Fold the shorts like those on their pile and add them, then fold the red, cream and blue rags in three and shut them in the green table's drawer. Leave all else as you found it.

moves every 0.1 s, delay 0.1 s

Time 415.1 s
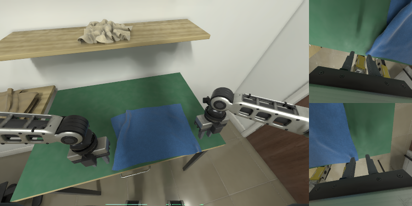C550 R557621306503599488597500524030e614557272 L448621278503599487597500524037e382541271 E500550

R487465516509499502500 L494465520509500502500
R483465518509499502504 L494465522509500503503
R478465518509499503500 L493466523509500503500e496483496
R475466518509500503500e489491518 L493466525509500502500e497483497
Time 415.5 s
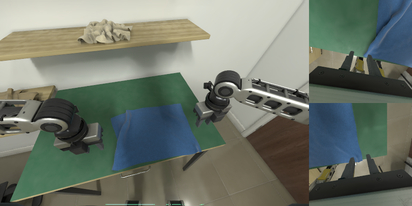C550 R550606313500600501597500526034e613553275 L446606287500600500597500524040e379534267 E500550

R473467518509500502500 L493467526509500502500
R471467518509499502503 L493467526509500503503
R469467519510499503500 L493467527509500503500
R469466520510499503500 L493467528510500502500
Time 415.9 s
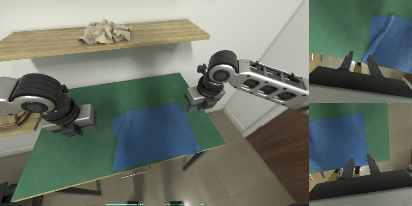C550 R539592320496599514596500527037e607550284 L443592298496599514597500524043e378528265 E500550

R469467519509499503500 L493467528510500502500
R469467519509499502503 L493467527509500503503
R470467519509500502500 L493467527509500503500
R471467518509499503500 L494468526509500502500
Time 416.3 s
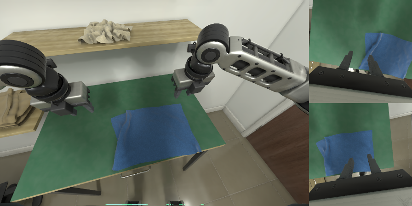C550 R525578329493596528596499528040e597546293 L440578309493596527597500524046e378524265 E500550

R472466518508499503500 L494466524508500502500e501489501
R472464517507499502500 L495464523507500502500e503486503
R471461516507499502500 L495461523507500502500e503486503
R470460516507499502500 L495460523507500501500
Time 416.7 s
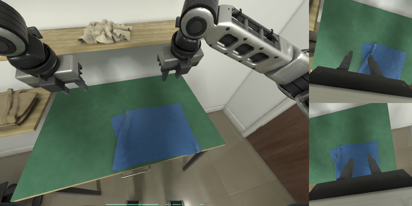C550 R513562336489592538596500529040e586540301 L437563320490592538597500524046e378519266 E500550

R470460516506499502500 L495460522507500501500
R470461516506499502500e473473510 L495461523507499502500
R470464517507499502500 L496464523507499502500
R471468518507499502500 L496468524506500502500
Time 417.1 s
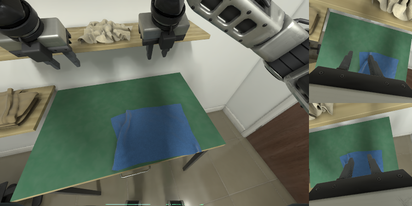C550 R500545343486588546595500530040e574529306 L435546329488588547597500525046e380514268 E500550

R472473520507499503500 L495474526506500502500
R473479522507499503500 L494480528507500502500
R475487524506500502500 L494487530506500501500
R476494526505500502500 L493494532505500501500e506497508
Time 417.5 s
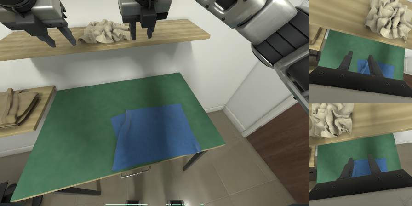C550 R489535352482583554595500531040e563522308 L433535340486583554597500525046e383511271 E500550

R477499529 L493499537504500501500e507498510
R479501533502500502500 L492500540503500501500e509500513
R480501534502500502500 L492502542e511500515
R482502532 L492503540502500500500
